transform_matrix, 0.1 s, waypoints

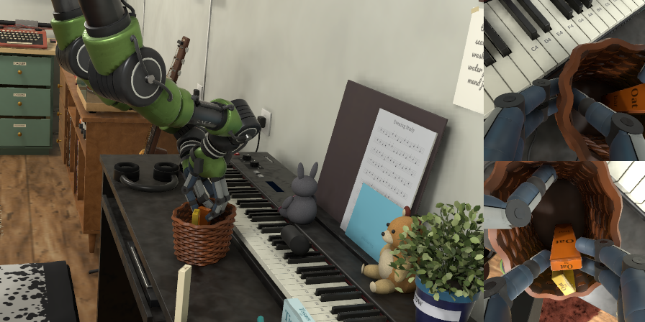R 453 111 65, 1 -1 -100, 66 -75 2, 23, tips 0 -20 145, 12 20 146, -12 20 147. L 510 181 38, 39 -52 -76, -70 -71 12, 0, tips 0 9 145, 12 -5 147, -12 -6 147. Camera 36 -1193 603, 34 90 -29, 94 -33 10
right matrix: 0.749 0.663 0.013 0.453 0.663 -0.749 -0.012 0.111 0.002 0.018 -1.000 0.065; gripper: 0.023; thumb: 0.000 -0.020 0.145; index: 0.012 0.020 0.146; middle: -0.012 0.020 0.147
left matrix: 0.601 -0.697 0.390 0.510 -0.485 -0.707 -0.515 0.181 0.635 0.120 -0.763 0.038; gripper: 0.000; thumb: 0.000 0.009 0.145; index: 0.012 -0.005 0.147; middle: -0.012 -0.006 0.147

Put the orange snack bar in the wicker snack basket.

right matrix: 0.757 0.653 0.014 0.453 0.653 -0.757 -0.014 0.110 0.002 0.019 -1.000 0.066; gripper: 0.009; thumb: 0.000 -0.018 0.144; index: 0.012 0.018 0.145; middle: -0.012 0.018 0.146
left matrix: 0.597 -0.706 0.381 0.511 -0.494 -0.697 -0.519 0.181 0.633 0.122 -0.765 0.038; gripper: 0.001; thumb: 0.000 0.003 0.142; index: 0.012 -0.001 0.145; middle: -0.012 0.001 0.143
